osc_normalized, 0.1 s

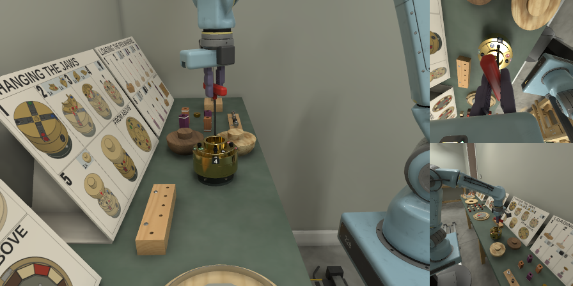R 471 -170 195, 0 0 -100, -87 -49 0, 15. Camera 493 474 350, -2 -92 -40, -100 3 -1

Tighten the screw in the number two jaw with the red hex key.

[0.000, -0.003, -0.007, 0.000, 0.000, 0.000, 1.00]
